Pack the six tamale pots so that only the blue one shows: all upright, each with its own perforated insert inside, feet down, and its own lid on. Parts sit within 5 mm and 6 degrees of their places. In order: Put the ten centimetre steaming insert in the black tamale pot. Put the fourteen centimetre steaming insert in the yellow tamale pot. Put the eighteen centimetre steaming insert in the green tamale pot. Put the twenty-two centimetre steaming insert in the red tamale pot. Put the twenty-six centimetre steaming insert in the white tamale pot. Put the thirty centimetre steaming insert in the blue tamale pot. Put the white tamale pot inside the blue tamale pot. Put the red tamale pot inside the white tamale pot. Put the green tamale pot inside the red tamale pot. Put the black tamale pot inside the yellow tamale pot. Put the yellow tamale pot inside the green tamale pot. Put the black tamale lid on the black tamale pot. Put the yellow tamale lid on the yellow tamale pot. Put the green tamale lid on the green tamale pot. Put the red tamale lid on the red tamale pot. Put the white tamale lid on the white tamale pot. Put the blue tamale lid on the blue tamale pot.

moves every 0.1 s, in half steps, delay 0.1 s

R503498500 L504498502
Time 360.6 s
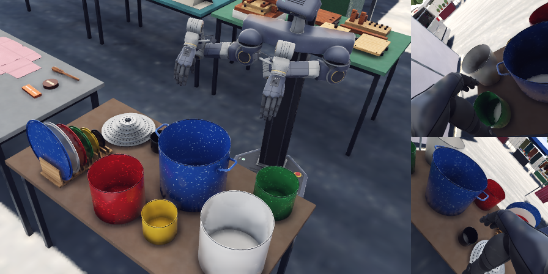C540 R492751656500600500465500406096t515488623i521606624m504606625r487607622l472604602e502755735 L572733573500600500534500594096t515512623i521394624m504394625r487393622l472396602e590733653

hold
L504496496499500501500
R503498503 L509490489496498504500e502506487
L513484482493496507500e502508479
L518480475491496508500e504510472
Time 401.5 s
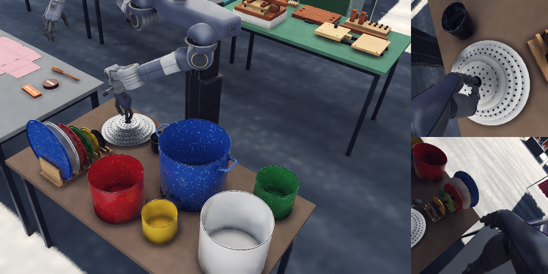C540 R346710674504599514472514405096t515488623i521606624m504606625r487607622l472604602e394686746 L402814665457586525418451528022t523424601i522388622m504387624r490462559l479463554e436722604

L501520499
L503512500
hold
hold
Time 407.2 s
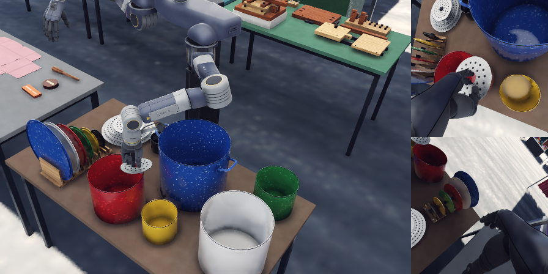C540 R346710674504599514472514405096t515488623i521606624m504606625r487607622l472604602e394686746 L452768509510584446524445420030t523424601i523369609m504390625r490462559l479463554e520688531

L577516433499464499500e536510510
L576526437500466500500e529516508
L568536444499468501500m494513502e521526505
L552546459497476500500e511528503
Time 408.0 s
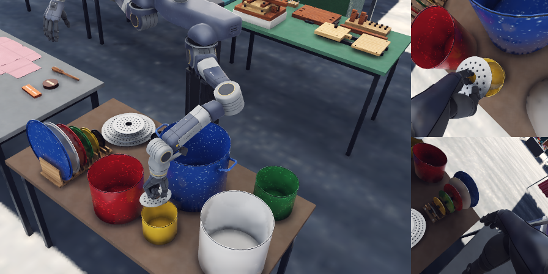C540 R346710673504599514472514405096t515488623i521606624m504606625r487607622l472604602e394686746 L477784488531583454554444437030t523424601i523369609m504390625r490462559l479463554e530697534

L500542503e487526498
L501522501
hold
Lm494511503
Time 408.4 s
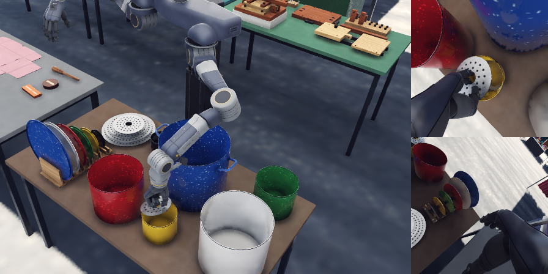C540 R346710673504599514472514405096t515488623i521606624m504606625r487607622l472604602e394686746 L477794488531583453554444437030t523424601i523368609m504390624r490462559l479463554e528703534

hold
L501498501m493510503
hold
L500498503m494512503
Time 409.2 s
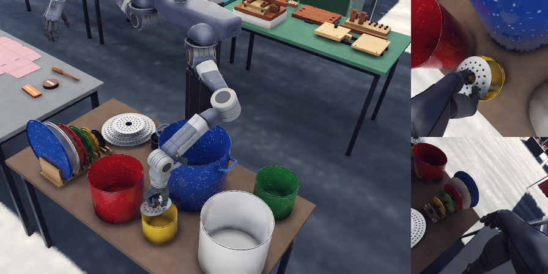C540 R346710674504599514472514405096t515488623i521606624m504606625r487607622l472604602e394686746 L477794488531583453554444437030t523424601i523368609m504390625r490462559l479463554e528703534

L508508500i506495496m498504501
L523524498
L526544498
L514560498i505496496
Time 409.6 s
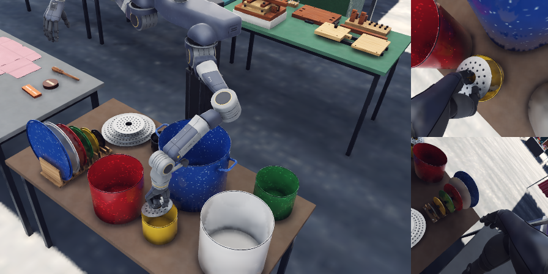C540 R346710674504599514472514405096t515488623i521606624m504606625r487607622l472604602e394686746 L479796488531583453554444437031t523424601i523368609m505389624r490462559l479463554e529705535

L504574499i505498498e474544502
L501588501m498504501e465552503
L500586503i505495496
L500572503i506495496
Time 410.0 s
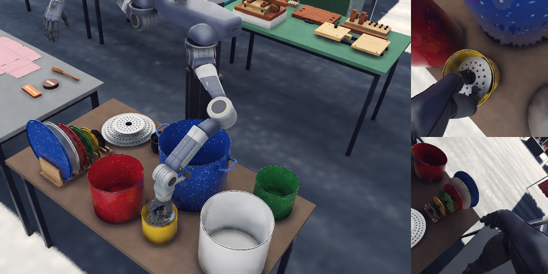C540 R346710674504599514472514405096t515488623i521606624m504606625r487607622l472604602e394686746 L481813487531583453554444437031t523424601i524369609m505389624r490462559l479463554e525715536

L501544501i506495495
L501518501i505497497
Li505497497
Li505495495
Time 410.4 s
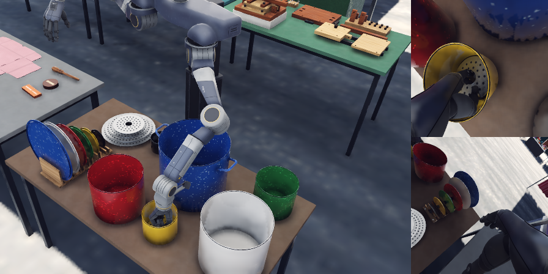C540 R346710674504599514472514405096t515488623i521606624m504606625r487607622l472604602e394686746 L481824488531583453554444437031t523424600i524369609m506388624r490462559l479463554e520722537

hold
Lt500501501
Lt501501502
L503504503t501501501i506492493
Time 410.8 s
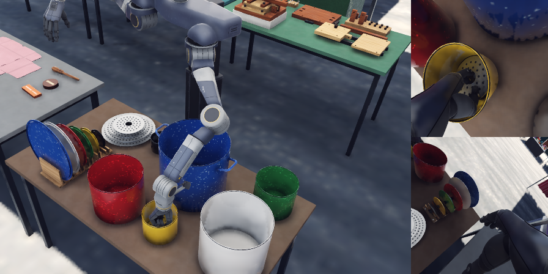C540 R346710674504599514472514405096t515488623i521606624m504606625r487607622l472604602e394686746 L481824488531583453554444437031t523424601i525368608m506388624r490462559l479463554e520723537

L501514507i506491492
L500516508i507491491
Lt499499499i508491491
Li508491491
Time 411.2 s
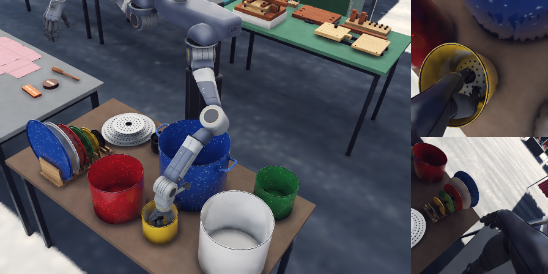C540 R346710674504599514472514405096t515488623i521606624m504606625r487607622l472604602e394686746 L481826488531583453554444437034t524425602i525366607m507386624r490462559l479463554e519724538

Li509492492
Li509491490
Li510491490
Lt500500499
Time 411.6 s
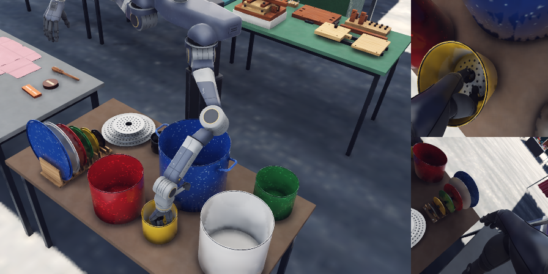C540 R346710674504599514472514405096t515488623i521606624m504606625r487607622l472604602e394686746 L480826489531583453554444437035t523424601i525364605m507385623r490462559l479463554e519724538

hold
Lt501501500i509493492
Lt500503501i504500499m497499500
Lt500504503i500506506m497495499
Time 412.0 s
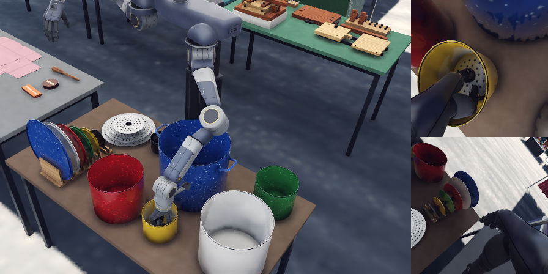C540 R346710674504599514472514405096t515488623i521606624m504606625r487607622l472604602e394686746 L480826489531582453554444437035t524424599i526364605m508384623r490462559l479463554e519724538

Lt499504504m498493498
Lt499501503i500504504m499493498
Lt500498500i500503502m501494498
Lt500495498i500503503m503499500
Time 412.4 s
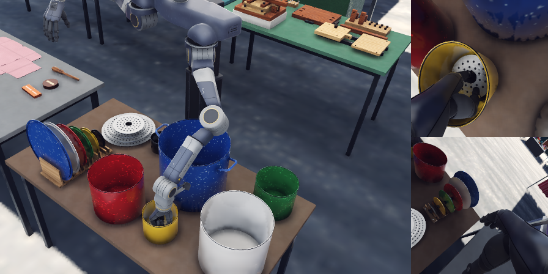C540 R346710674504599514472514405096t515488623i521606624m504606625r487607622l472604602e394686746 L481826488531583453554444437040t523427603i526370610m506375621r490462559l479463554e519724538

Lt500497497m502503501
Lt500499498m499504502
Lm497503501
Lt500501500
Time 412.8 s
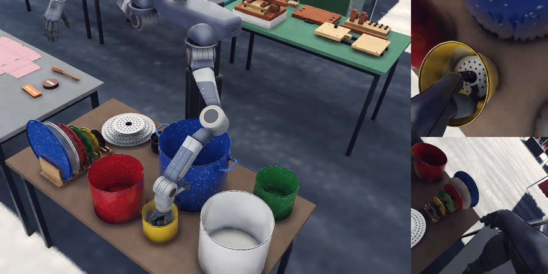C540 R346710674504599514472514405096t515488623i521606624m504606625r487607622l472604602e394686746 L481826488531583453554444437034t523423600i526373613m507377622r490462559l479463554e519724538

hold
Lm498501501
Lm497501502
Li499505503m497509503
Li497505503m497513504
Li498502502m498511503
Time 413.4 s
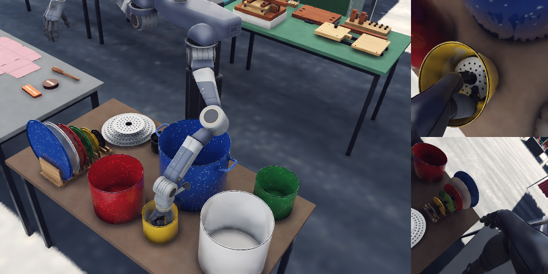C540 R346710674504599514472514405096t515488623i521606624m504606625r487607622l472604602e394686746 L480826489531583453554444437030t523424600i524376615m503382624r490462559l479463554e519724538

Li498500501m499507502
Li499501501m499504501
Li500502501m499503500
Li500501501m499503500
